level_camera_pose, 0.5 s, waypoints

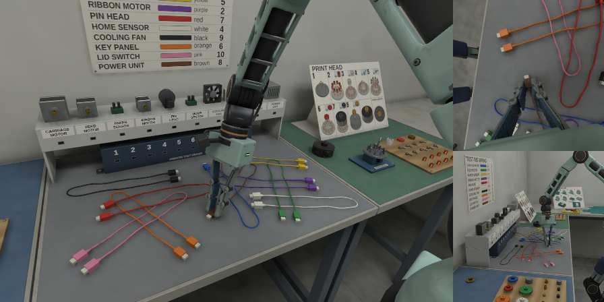R 0 437 508, -17 96 -22, -78 0 63, 15. Base. Camera 1263, 3 49 87, 100 -6 0
R500609377483596478422500563015 B500500500

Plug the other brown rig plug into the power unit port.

R503593382480596480432501574000
